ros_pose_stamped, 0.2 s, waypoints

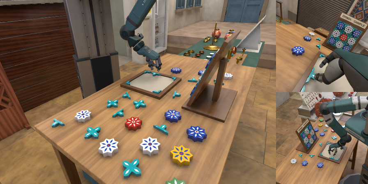R 251 222 55, -10 28 -95, 92 38 2, 13, tips 15 27 124, 16 67 126, 6 44 71. Base. Camera 954 -259 392, -77 41 -49, 48 87 -4
pose: {position: {x: 0.2508, y: 0.2219, z: 0.0554}, orientation: {x: -0.547, y: -0.823, z: -0.091, w: 0.119}}
gripper: {position: 0.0133}
thumb: {thumb_x: 0.0153, thumb_y: 0.0271, thumb_z: 0.1243}
index: {index_x: 0.0159, index_y: 0.0670, index_z: 0.1256}
middle: {middle_x: 0.0063, middle_y: 0.0439, middle_z: 0.0706}
base: {forward: 0.0000, left: 0.0000, turn_left: 0.000}

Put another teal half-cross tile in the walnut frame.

pose: {position: {x: 0.2874, y: 0.2149, z: 0.0709}, orientation: {x: -0.547, y: -0.830, z: -0.065, w: 0.085}}
gripper: {position: 0.0142}
thumb: {thumb_x: 0.0154, thumb_y: 0.0272, thumb_z: 0.1244}
index: {index_x: 0.0149, index_y: 0.0678, index_z: 0.1256}
middle: {middle_x: 0.0063, middle_y: 0.0439, middle_z: 0.0726}
base: {forward: 0.0001, left: 0.0000, turn_left: 0.000}
